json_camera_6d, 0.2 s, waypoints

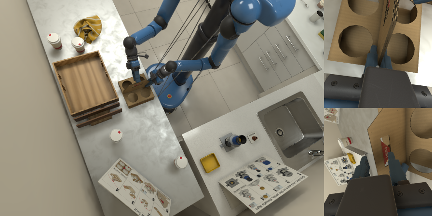R -161 -182 1189, 13 89 44, -42 -35 84, 40. L -108 -163 1298, -75 45 49, -42 -89 18, 8. Base. Camera 2145, 19 -28 -94
{"right": {"position": [-0.161, -0.182, 1.189], "rotation": [-0.898, 0.294, -0.328, -0.421, -0.354, 0.835], "gripper": 0.040}, "left": {"position": [-0.108, -0.163, 1.298], "rotation": [-0.516, 0.072, -0.853, -0.421, -0.889, 0.180], "gripper": 0.008}, "base": [0.000, 0.000, 0.000]}

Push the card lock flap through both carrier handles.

{"right": {"position": [-0.161, -0.170, 1.198], "rotation": [-0.904, 0.285, -0.317, -0.397, -0.288, 0.872], "gripper": 0.040}, "left": {"position": [-0.108, -0.163, 1.298], "rotation": [-0.518, 0.072, -0.852, -0.421, -0.889, 0.180], "gripper": 0.005}, "base": [0.000, 0.000, 0.000]}
